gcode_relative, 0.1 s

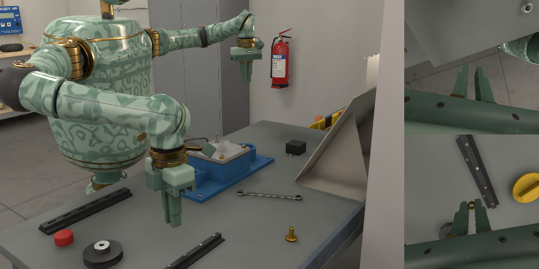R 481 -484 86, 1 -1 -100, 83 -55 1, 12. L 418 361 212, 0 0 -100, -80 -59 0, 13. Base. Camera 799 -1126 491, -34 89 -31, 94 35 -4

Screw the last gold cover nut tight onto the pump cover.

T1 G91 G1 X-6.4 Y22.3 Z2.6 A0.0 B0.1 C6.6 S0.4
